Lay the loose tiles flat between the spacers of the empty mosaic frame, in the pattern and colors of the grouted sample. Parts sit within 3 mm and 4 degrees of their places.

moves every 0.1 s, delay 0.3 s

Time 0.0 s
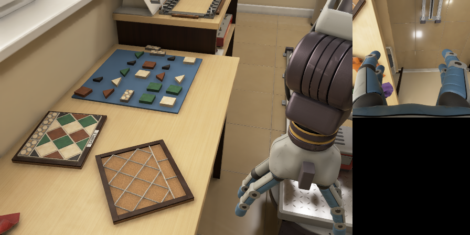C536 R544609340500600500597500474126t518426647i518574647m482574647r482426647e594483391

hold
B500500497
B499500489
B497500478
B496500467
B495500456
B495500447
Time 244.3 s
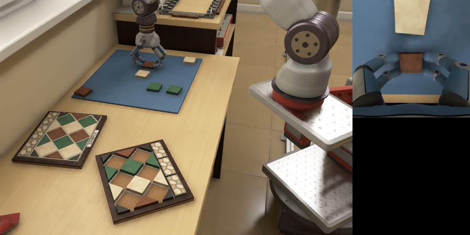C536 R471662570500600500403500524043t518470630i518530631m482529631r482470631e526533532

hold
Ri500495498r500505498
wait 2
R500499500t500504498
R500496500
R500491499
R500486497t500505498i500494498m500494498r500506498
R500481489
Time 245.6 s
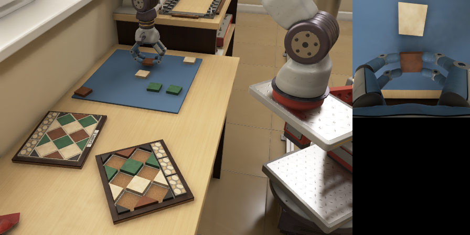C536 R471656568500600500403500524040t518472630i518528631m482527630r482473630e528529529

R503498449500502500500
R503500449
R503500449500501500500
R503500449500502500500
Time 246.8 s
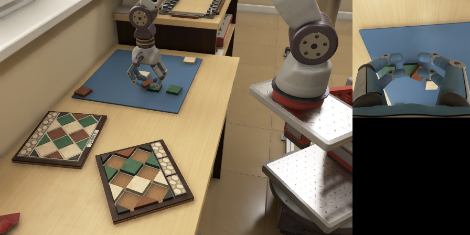C536 R474651512500600500405500530027t518477630i518520630m482520630r482479630e531514498

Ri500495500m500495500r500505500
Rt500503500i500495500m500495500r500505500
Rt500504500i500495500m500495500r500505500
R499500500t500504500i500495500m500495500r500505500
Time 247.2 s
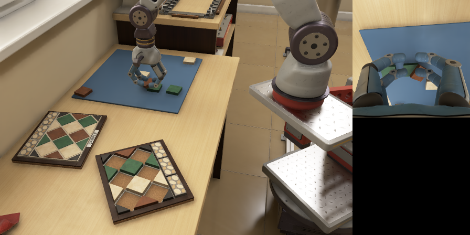C536 R474651512500600500405500530015t518484631i518514631m482514631r482485631e531514498

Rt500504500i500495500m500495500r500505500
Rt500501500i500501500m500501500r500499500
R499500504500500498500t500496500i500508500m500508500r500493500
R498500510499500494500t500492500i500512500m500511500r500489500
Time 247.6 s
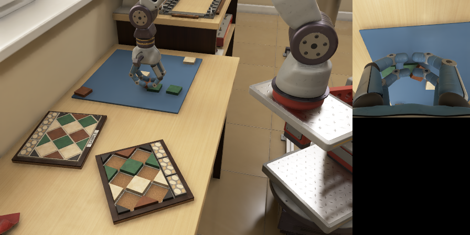C536 R474651512500600500405500530006t518487631i518509631m482509631r482490631e531514498

R497500513498497492500t500489501i500513500m500513500r500488500
R497500513497493492500t500489501i500512500m500512500r500488500
R497500513496486493500t500489500i500512500m500512500r500488500
R497500513494479493500t500490500i500511500m500511500r500489500
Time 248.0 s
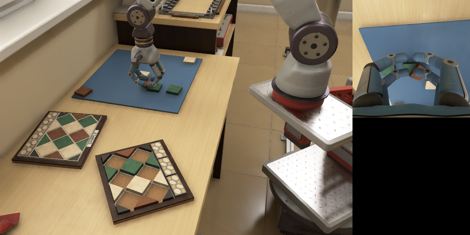C536 R474651514504600499405504530012t518485631i518513631m482513631r482486631e530515499

R497501514493475493500
R497501513493473493500
R496501513492473494500
R496502513491474494500t500500499
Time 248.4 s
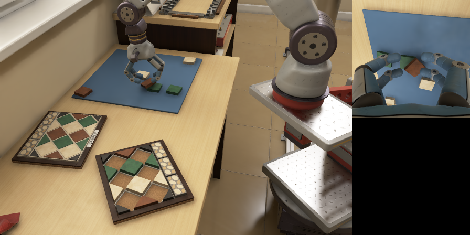C536 R473651518514599496402514514037t518473631i518526631m482526631r482474631e526520504

R497503513491477494500
R497504512491480494500
R498506510493485496500
R499507507496491498500
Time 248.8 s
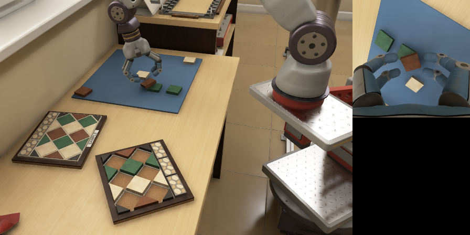C536 R472651525527596492408523468048t518468631i518532631m482532631r482468631e520527508

R499505504
R499503502500499500500
R500500500
hold
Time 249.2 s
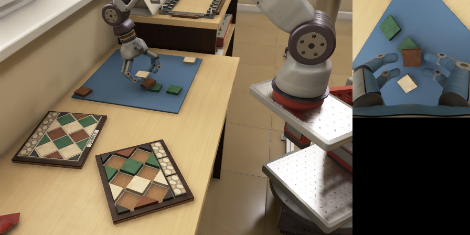C536 R471653529535593489419524446048t518468631i518532631m482532631r482468631e516533512

hold
hold
hold
R501504498501500500500
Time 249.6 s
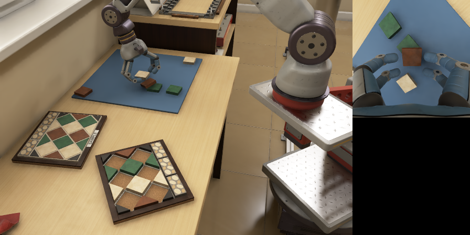C536 R471654529535593490420524445048t518468631i518532631m482532631r482468631e516533512

R502509497502500500500
R504511497
R504511498
R504509499
R502506500
hold
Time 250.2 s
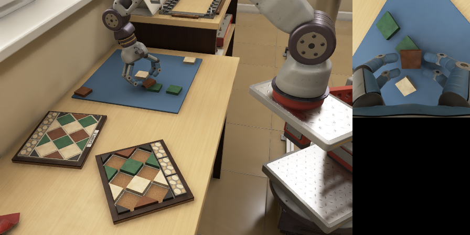C536 R472656529535593491420525446048t518468631i518532631m482532631r482468631e515534511

R500501500
hold
hold
Rt500503500i500497500m500497500r500503500
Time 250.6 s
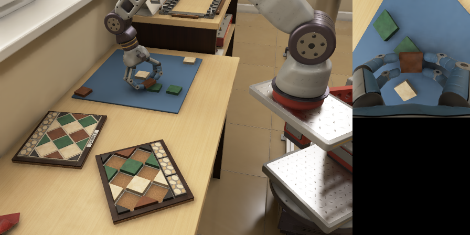C536 R473660528535593491420525446048t518468631i518532631m482532631r482468631e515535511

Rt500504500i500495500m500495500r500504500
Rr500505500
Rt500502500i500498500m500495500r500505500
Rt500503499i500497498m500497498r500503498
Rt500504498i500494497m500494497r500506497
Rt500504499
Ri500495499r500504499
